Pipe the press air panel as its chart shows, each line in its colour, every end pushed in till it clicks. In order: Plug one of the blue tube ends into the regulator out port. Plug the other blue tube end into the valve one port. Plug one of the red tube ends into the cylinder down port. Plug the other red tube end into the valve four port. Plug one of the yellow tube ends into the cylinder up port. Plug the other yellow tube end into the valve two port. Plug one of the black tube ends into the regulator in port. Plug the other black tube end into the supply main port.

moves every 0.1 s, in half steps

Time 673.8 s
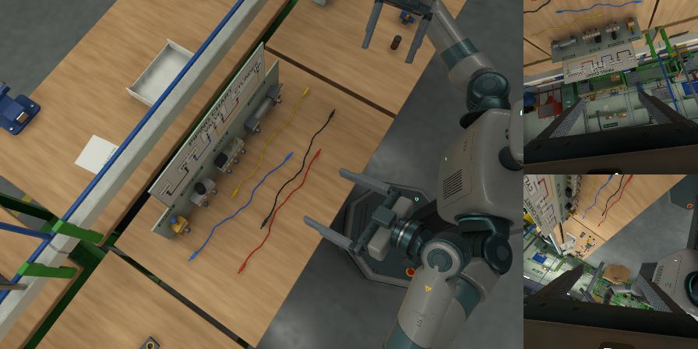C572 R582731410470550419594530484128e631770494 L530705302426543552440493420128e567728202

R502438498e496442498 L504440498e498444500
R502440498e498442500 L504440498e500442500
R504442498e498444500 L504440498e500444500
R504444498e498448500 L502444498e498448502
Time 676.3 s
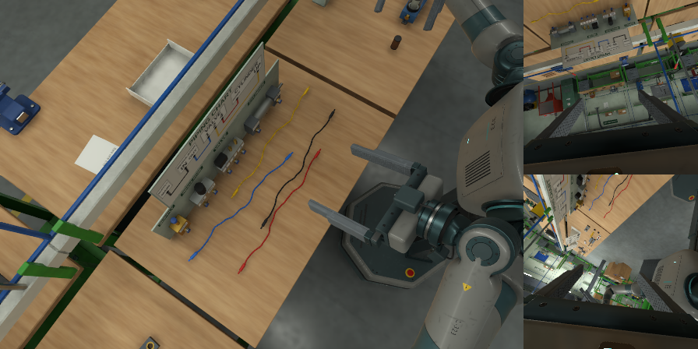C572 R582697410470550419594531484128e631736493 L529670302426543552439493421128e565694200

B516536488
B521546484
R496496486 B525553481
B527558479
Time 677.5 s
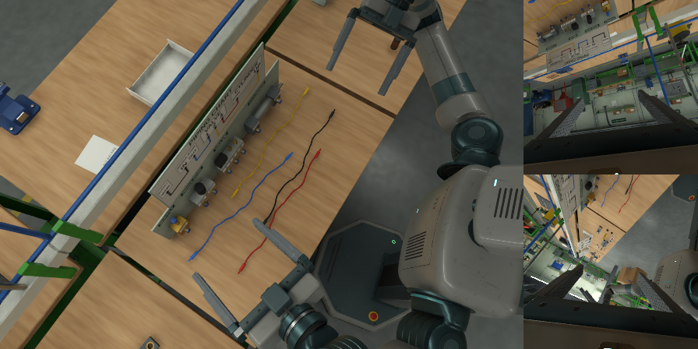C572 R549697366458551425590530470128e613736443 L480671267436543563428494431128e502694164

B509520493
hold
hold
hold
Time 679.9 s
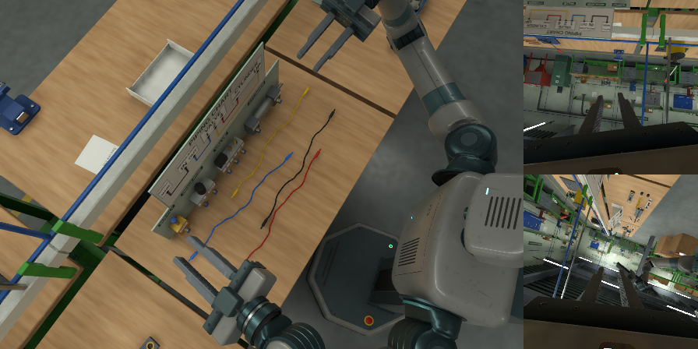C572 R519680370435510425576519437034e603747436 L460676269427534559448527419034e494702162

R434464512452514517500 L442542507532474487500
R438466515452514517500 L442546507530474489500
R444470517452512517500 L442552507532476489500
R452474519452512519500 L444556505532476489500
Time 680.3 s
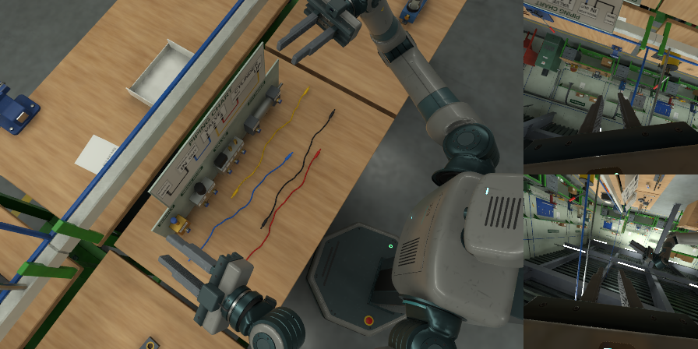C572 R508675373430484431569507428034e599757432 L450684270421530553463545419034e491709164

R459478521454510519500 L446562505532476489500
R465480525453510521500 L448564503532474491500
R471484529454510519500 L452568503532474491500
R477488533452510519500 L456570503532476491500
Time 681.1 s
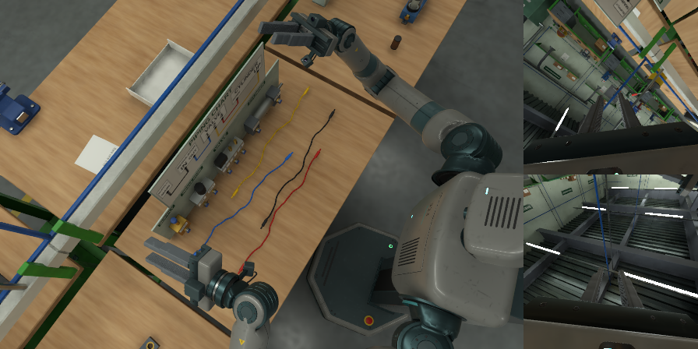C572 R499671383433438460563481425034e592783416 L434707272411523540491576436034e488729169

R509514548454506519500 L474580495534476491500
R515516550452506519500e474584409 L476580495534476491500
R521522553452506519500e463590389 L480580494534478491500
R523528555452506519500e445594361 L484582490534478491500
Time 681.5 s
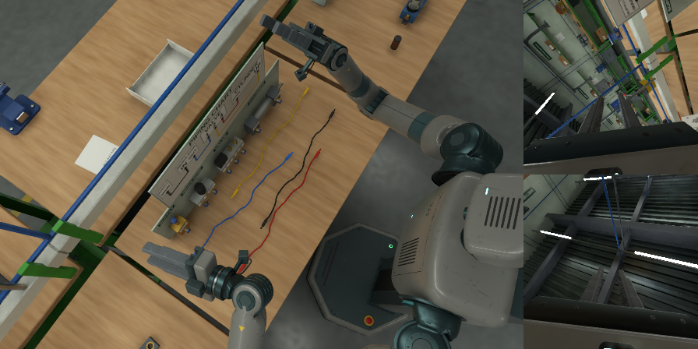C572 R500674392439423481563468429034e589796403 L429721271408521532503587452034e488741172

R525534555452506519500e444588351 L486584488534476491500
R527540557452504519500e455574357 L488584486534476491500
R531546559452504519500 L490582486532476491500
R535552561452504519500 L494582486532476491500
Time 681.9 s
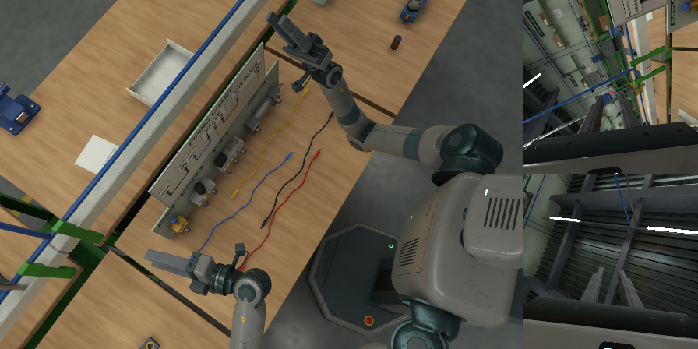C572 R504681401447415504565456438034e582809380 L426735269405520524513595471034e490753175

R537558561452504519500 L498580486532476491500
R537564561452504519500e510538416 L500582486534476491500e518566518
R537570559452504519500e527532441 L500582484534476491500
R539576559452504519500e529530445 L502582482532476491500
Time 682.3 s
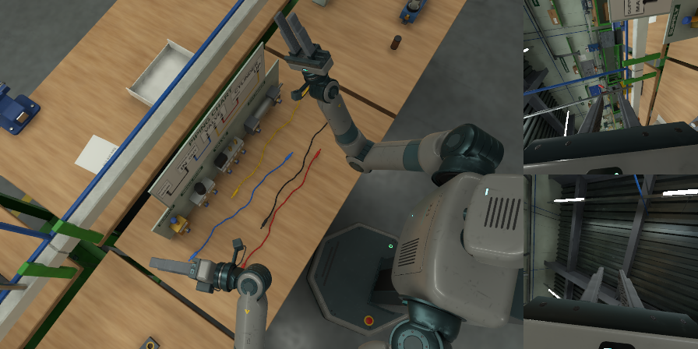C572 R509691411456415528569448450034e582816364 L425749267404522515521597492034e493764177

R539582557452504519500e524528437 L504582482532474491500
R539588557450504519500e514524424 L504582482532474493500
R537596553450504517500e508522414 L506582484532474493500
R537600549450504517500e504518410 L506582484532474493500
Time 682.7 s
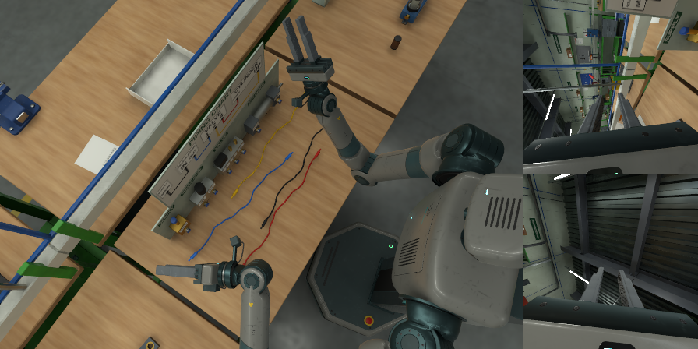C572 R515706421465422552574443464034e586821353 L426762264403525506525596513034e497774180

R537606545452504517500e502514406 L508582484532474493500
R537610541452506519500 L510582484532474493500
R535616539452506519500 L510582486532474493500
R533620533452506519500e508506426 L510582486532474493500
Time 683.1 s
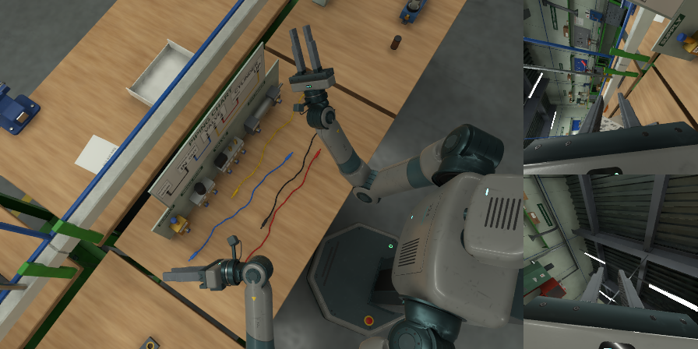C572 R520724427474436572579443478034e587823337 L427776261404529496526590534034e502785184

R531624529452506517500e519508446 L510582488532474493500
R529628523452506517500e531510469 L510580490532474493500
R528632517452506519500e534510481 L512582494532474493500
R526636511452508519500e532510485 L512580494532474495500
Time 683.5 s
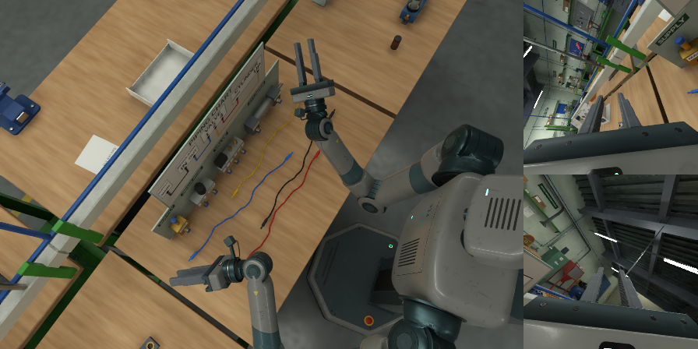C572 R525745431482456588584447491034e592824330 L428790259407534488523581554034e508794189

R526638505452508519500e530508489 L512582496532474495500
R522640497452508517500e528508491 L510580498532474495500
R520640488452510517500e524506489 L510578500532474493500
R516640482452510519500e520504492 L510578504532474493500
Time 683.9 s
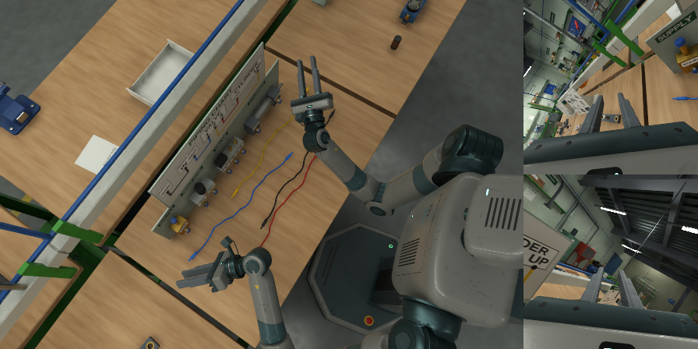C572 R528768431489479597589455500034e598826328 L429804259410540482516569571034e515802194

R515640476452512519500e514502494 L510576508532474493500
R511642468452512519500e510502488 L508576510532472495500
R509640460454512519500e504500484 L508576514532474495500
R505638452454514519500e498500482 L508576516532474495500
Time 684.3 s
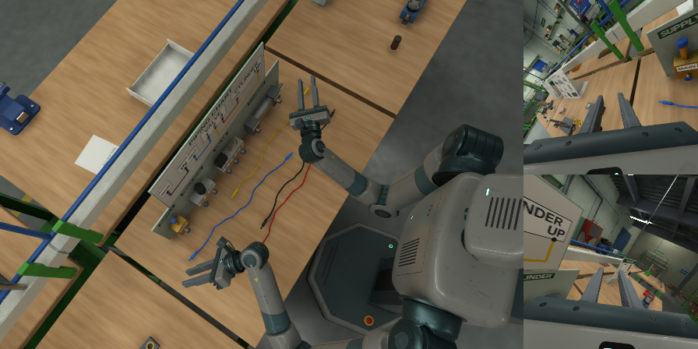C572 R530791426497505600594465505034e601827327 L430817260415547476506554584034e520808202

R501636444454514519500e496498490 L508572518532474495500
R496634436454516519500e494498498 L508572520532474495500
R490630428454516519500e492498512 L507568524532474495500
R486626422454516519500e486498510 L505568528532474493500
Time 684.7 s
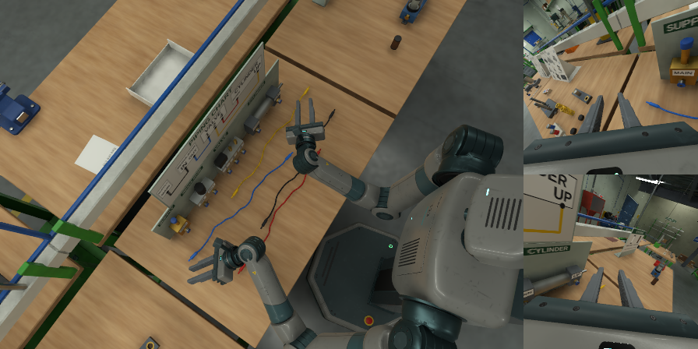C572 R529813416503530595597477504034e601827325 L430829263421555473494537593034e525813210

R480620416454518519500e480496508 L505566530532474493500
R476616409454518519500e472494501 L505564532532474493500
R466610403454520519500e466492509 L505562534530474495500
R462604397456520519500e460490505 L503560538532474495500
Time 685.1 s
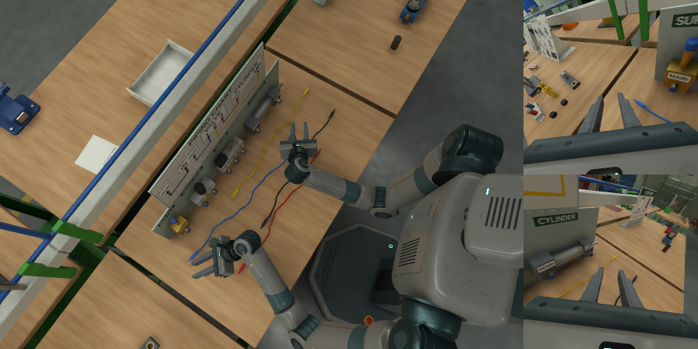C572 R525833402507553584599488499034e598826326 L431840268427563472481520596034e529816220

R455596391456522519500e454488509 L503556542532474493500
R451586389458522519500e452486509 L503552544530474493500
R452568401464520517500e456486513 L503542538526478495500
R462550421470516513500e464488513 L505532530520482496500
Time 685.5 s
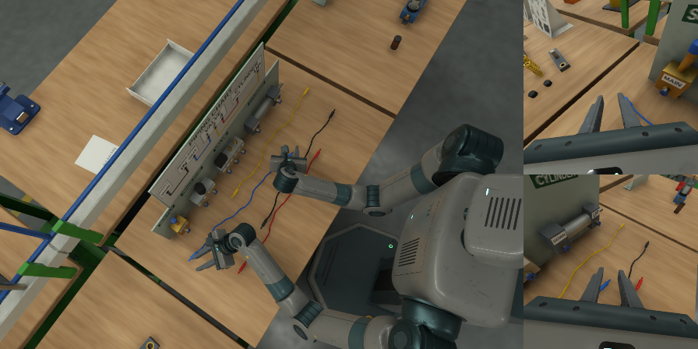C572 R517848384510572569599497488034e591824328 L431850275434570473467505594034e531817230

R477528451e476492509 L504518518
L504506510506494498500
hold
R502500498498500502500
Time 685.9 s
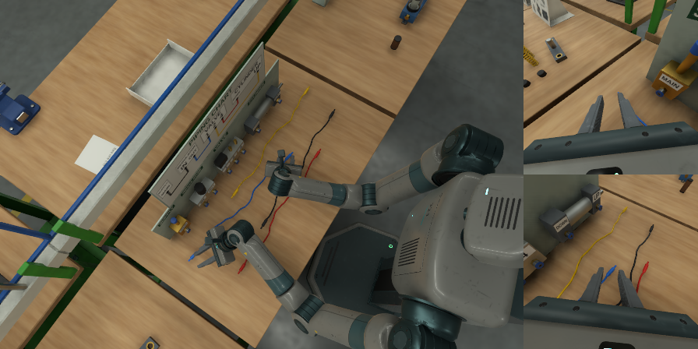C572 R514852378511577563599499484034e588823329 L431852277436572474463501593034e531817233

hold
L502498500
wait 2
R504496502 L504496498
hold
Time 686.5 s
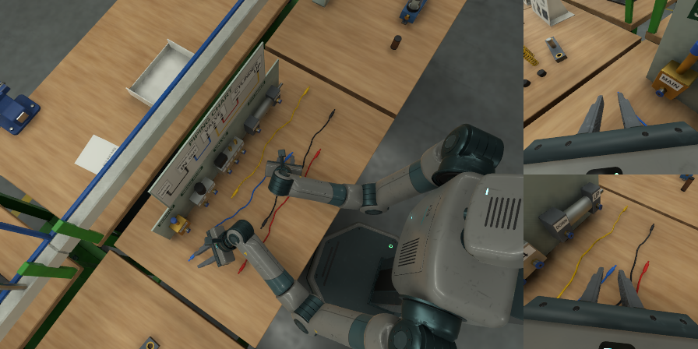C572 R514852378510578562599500484034e589823329 L431852277436572474463501593034e531817233

hold
hold
hold
R504516508500504500500 L490514506
R506532518500508500500 L480530512
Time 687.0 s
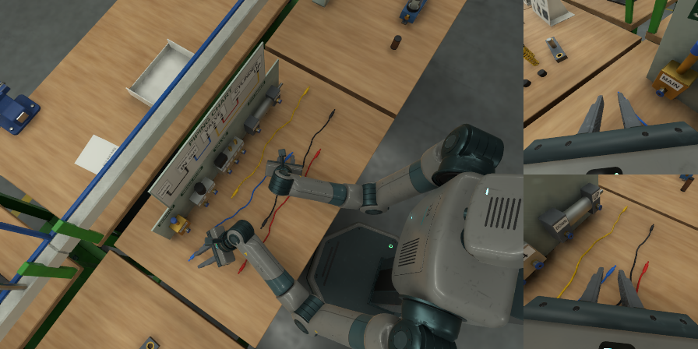C572 R514852378510578562599500484034e589823329 L431852277436572474463501593034e531817233

R507544526500510500500 L470542517
R507548528500510500500 L468546519
R509548528500510500500 L468546519
R509548526500510502500 L470548517502502500500
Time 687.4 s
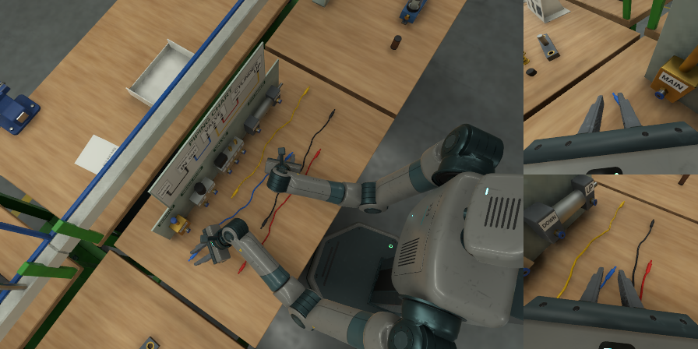C572 R515860383514578562597500478034e589823330 L426860280436572473462501593034e529815238

R507548522500510502500 L476544515
R506546518 L482544512
R504536510500504500500 L490534508
R504522504 L494520504
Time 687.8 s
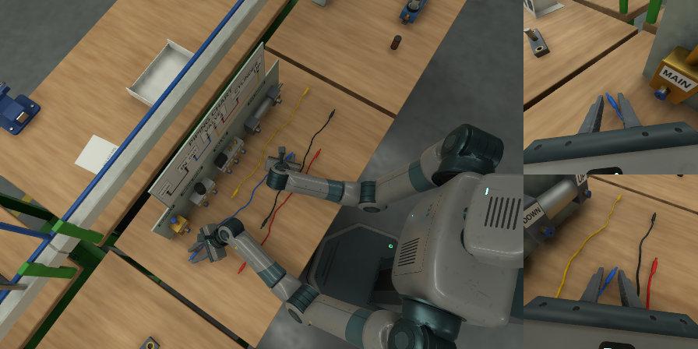C572 R516868386517577561596500473034e588823331 L422868282436572474463500593034e527813241

L500508500
hold
R502504500 L502502498
R502504500498500500483 L502502498500500500482
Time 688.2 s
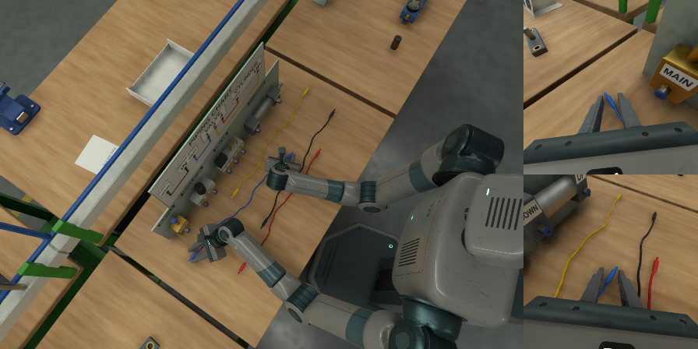C572 R516868386517577561596500473034e588823331 L421868283436572475463500593034e527812242

hold
hold
R502504500500500500497
R502504500500500500491 L502502500500500500492
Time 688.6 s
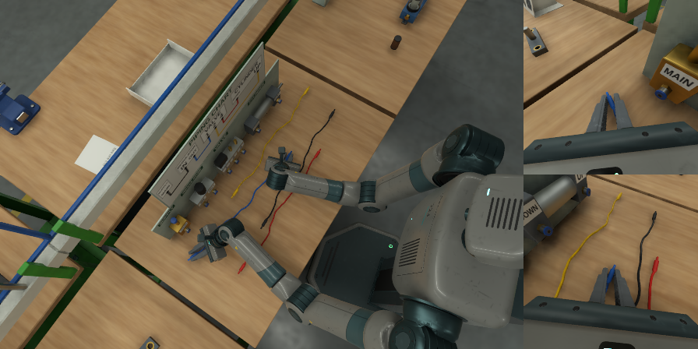C572 R516869386517578561596500473016e588823331 L421868283436572474463500593016e527812242

R504504500500500500492 L502502500500500500492
R504504500500500500495 L502502500500500498495
R504504500498500500495 L502502500500500498495
R504504500498500500495 L502502500500500500495
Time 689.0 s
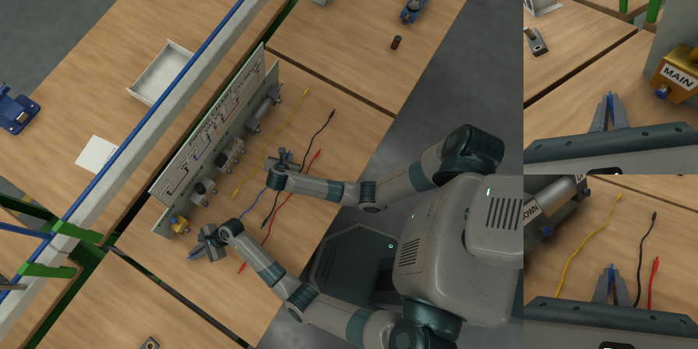C572 R516868386517577561596500473011e588823331 L421868283436572474463500593011e527812242

L502502500500500500500
hold
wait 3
R494480504500488500500 L504478500500508500500
R486454508500478500500e509504522 L506452502500516500500e499506462
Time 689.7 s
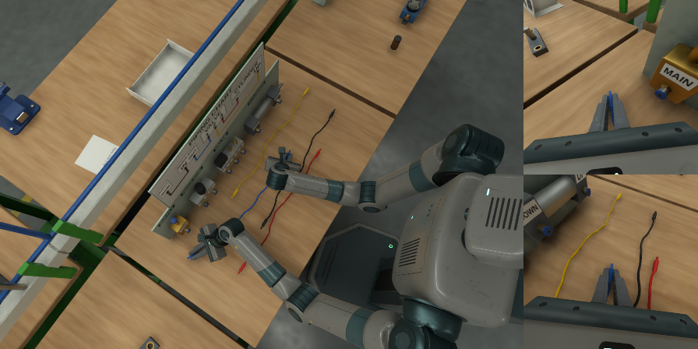C572 R516868386517578561596500474011e588823331 L422868283436572475463500593011e527813242

R474422509500464500500e513504532 L508420502500526500500
R468406505500458500500e509502538 L512404506500532500500
R462406497500454500500 L520404510500536500500
R454416489502452500500 L524414519500536500500
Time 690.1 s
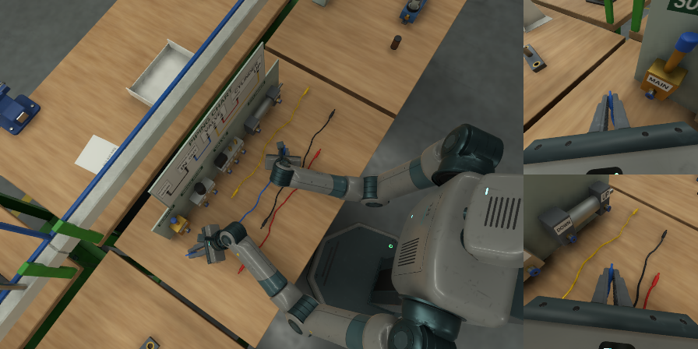C572 R511855387503578563600500495011e591824336 L423855284432572485479500598011e527814232

R449430477502452500500 L529428525500536500500
R441444463502452500500 L533440531500536500500
R435458448500452500500 L541458539500538500500
R432472434500452500500 L547470545500538502500
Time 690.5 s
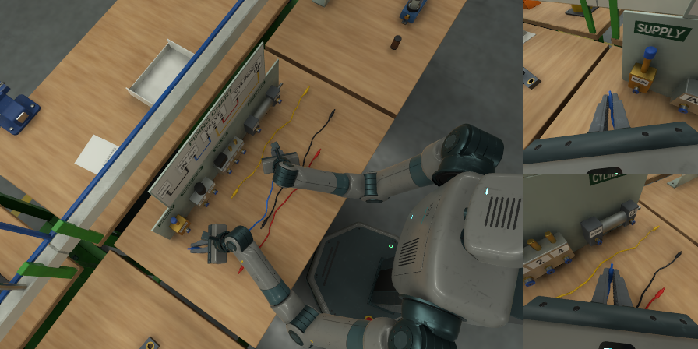C572 R501845382486577562597500523011e590824339 L428845288431572499499500600011e527815224

R428482422500452502500e486496504 L553482551500538502500
R426492414500452502500 L555490555500536500500
R424498414500450502500 L555496557500536500500e503502476
R424504416498450500500 L551500557500536500500
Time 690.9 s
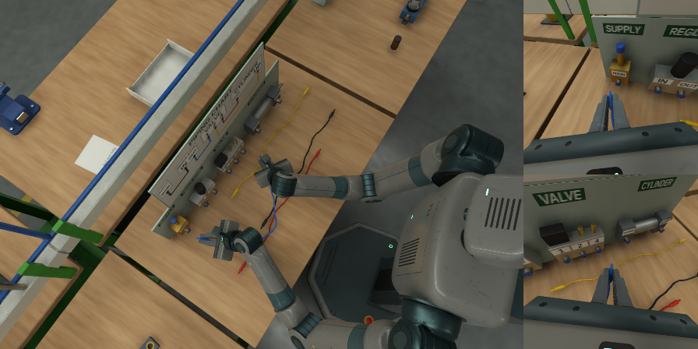C572 R489843369470577556588500548011e588823339 L437843297432572514520500598011e529816220

R424512424498450500500 L543502555500536500500
R425520436498452500500 L533506555502536500500
R429534454500452502500 L517510552502536500500
R435544474500452502500 L501514550502536500500
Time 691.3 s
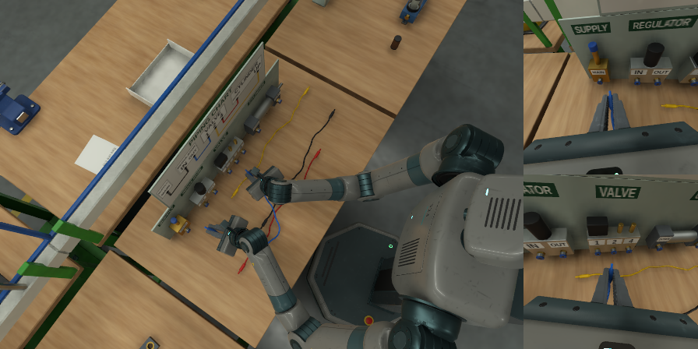C572 R476846358456577546571499570011e585822340 L442844306436572527540500592011e528816217

R446548493498458502500 L487514540500532500500
R460546503498468502500 L481512532500526500500
R478532507498480500500 L486508520
hold
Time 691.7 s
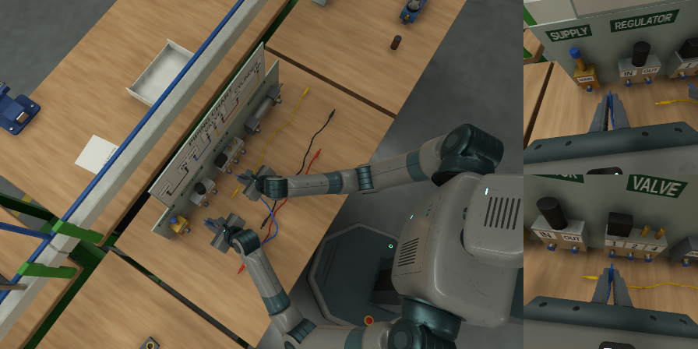C572 R468854357447577536556500583011e585821346 L439846312441572537553500585011e523813216

hold
L502496498
L502496498500500500500
hold
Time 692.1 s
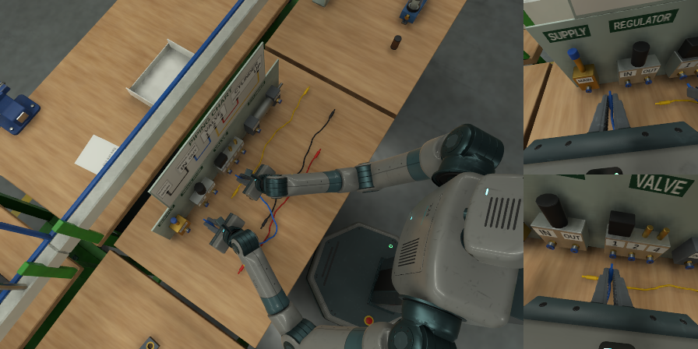C572 R468855357447577534554500584011e586821347 L439846312441572538554500584011e523812215

hold
R492498506
R484498510e482490512
R482496514
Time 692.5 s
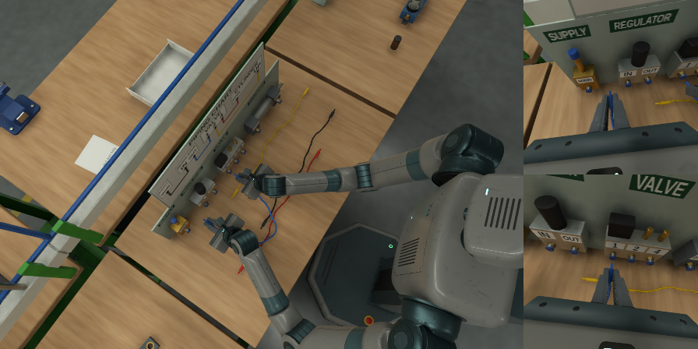C572 R466855358447577535554500584011e585821348 L439846312441572538554500584011e523812215

R484498512
R490498508
R492498506
R494496504
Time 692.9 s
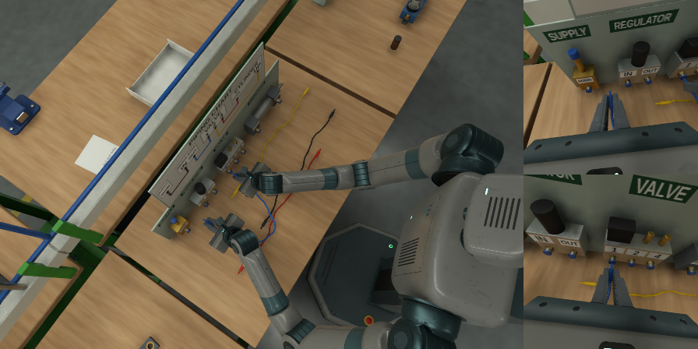C572 R464855360447578535554500584011e582820349 L439846312441572538554500584011e523812215

R494496504
R494498506
R492498508
R488498510
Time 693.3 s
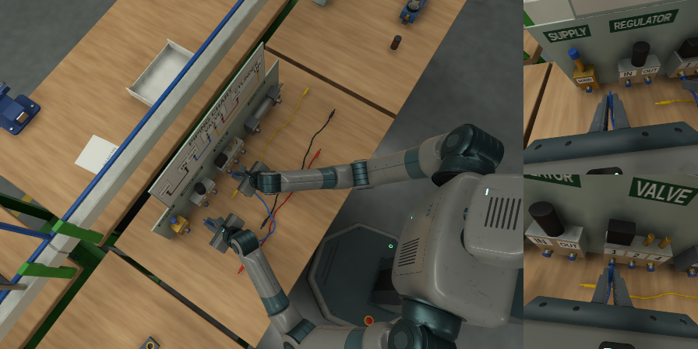C572 R463855361447578534554500584011e581819349 L439846312441572538554500584011e523812215

R486496512
R482496514
R482496514
R480496514
